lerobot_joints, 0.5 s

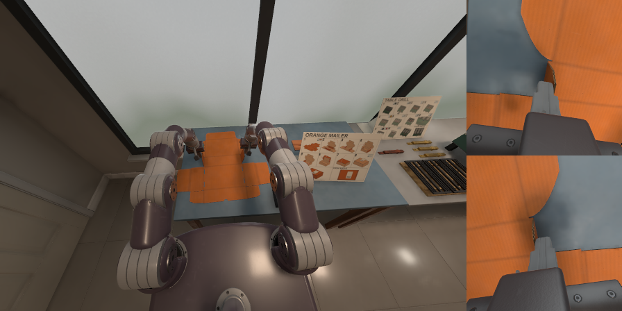R joints -3 65 20 48 8 37 -4, 631 -144 79, 18 9 -98, 1 -100 -10, 0. L joints -2 68 10 58 10 33 -4, 628 144 79, 19 -11 -98, 2 -99 11, 0. Torso joints 768. Base. Camera 18 -7 856, 60 -6 -80, -9 -100 0
{"right_j1.pos": -2.6, "right_j2.pos": 64.9, "right_j3.pos": 20.2, "right_j4.pos": 47.5, "right_j5.pos": 8.3, "right_j6.pos": 36.6, "right_j7.pos": -3.6, "right_grip.pos": 0, "left_j1.pos": -2.3, "left_j2.pos": 68.0, "left_j3.pos": 10.0, "left_j4.pos": 57.8, "left_j5.pos": 10.5, "left_j6.pos": 33.2, "left_j7.pos": -4.5, "left_grip.pos": 0, "t1.pos": 767.7, "forward.pos": 0.0, "left.pos": 0.0, "turn_left.pos": 0.0}

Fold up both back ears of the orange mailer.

{"right_j1.pos": -2.6, "right_j2.pos": 64.3, "right_j3.pos": 20.6, "right_j4.pos": 48.1, "right_j5.pos": 8.7, "right_j6.pos": 36.3, "right_j7.pos": -3.9, "right_grip.pos": 0, "left_j1.pos": -2.3, "left_j2.pos": 67.6, "left_j3.pos": 10.2, "left_j4.pos": 58.2, "left_j5.pos": 10.9, "left_j6.pos": 33.0, "left_j7.pos": -4.8, "left_grip.pos": 0, "t1.pos": 767.9, "forward.pos": 0.0, "left.pos": 0.0, "turn_left.pos": 0.0}
